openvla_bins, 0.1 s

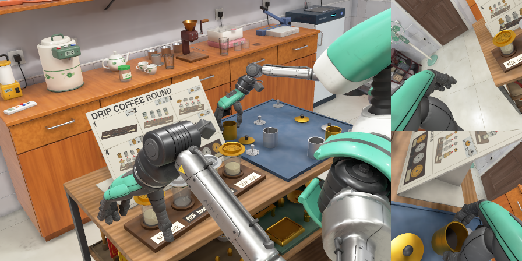R 125 -18 1467, 7 90 44, -98 15 -14, 46, tips 15 16 124, 24 77 125, 6 77 125, -10 40 62, -21 40 56. L -93 163 697, 7 90 44, 79 21 -57, 96, tips 15 12 123, 21 -106 124, 4 -106 125, -13 -107 122, -28 -104 102. Base. Camera 685, -7 -90 -43

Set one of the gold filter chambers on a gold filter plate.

128 128 128 128 128 128 84 128 128 128 128 128 128 128 128 128 128 128 127 128 128 128 128 128 128 128 128 128 255 128 128 128 128 128 128 128 128 128 128 128 128 128 128 128 128 128 128
